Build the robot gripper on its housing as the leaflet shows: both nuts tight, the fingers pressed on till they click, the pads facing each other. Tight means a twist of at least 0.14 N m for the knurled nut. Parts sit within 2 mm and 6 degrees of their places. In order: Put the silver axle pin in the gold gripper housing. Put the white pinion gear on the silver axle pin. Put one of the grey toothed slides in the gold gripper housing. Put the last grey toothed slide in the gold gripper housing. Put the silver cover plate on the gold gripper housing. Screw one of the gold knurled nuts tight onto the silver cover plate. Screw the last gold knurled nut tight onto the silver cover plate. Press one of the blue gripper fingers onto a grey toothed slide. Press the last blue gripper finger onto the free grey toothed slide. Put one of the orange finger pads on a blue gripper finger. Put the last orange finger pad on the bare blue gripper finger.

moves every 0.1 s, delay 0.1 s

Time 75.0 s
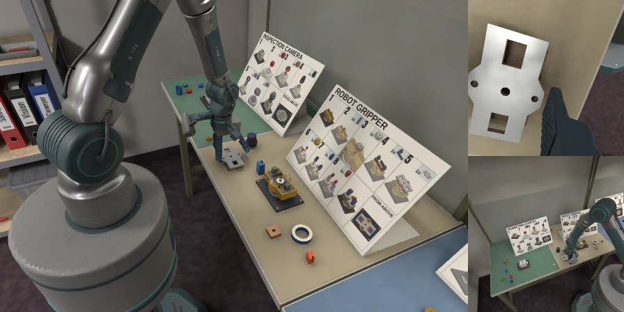C539 R484669457495600498408494462087e464516430

R501507500
R501504499
hold
hold
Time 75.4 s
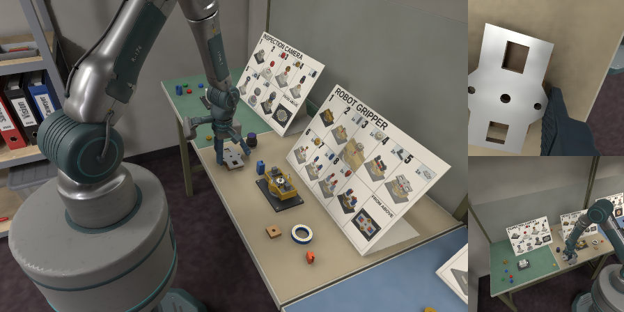C539 R485671457495600498408494462087e466518432

R499499499500500500479
hold
hold
hold
hold
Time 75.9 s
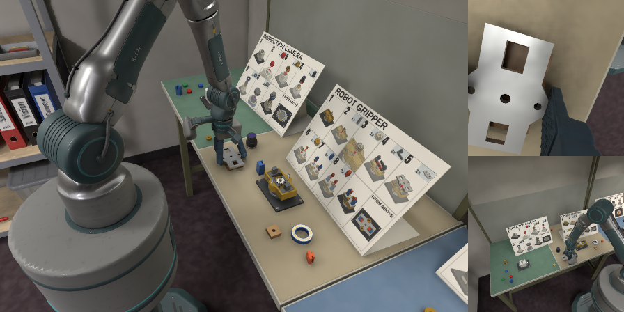C539 R485672457495600498408494462072e466519432

hold
R500498499500500500493
R500495499500500500504
R500492499
R499491498
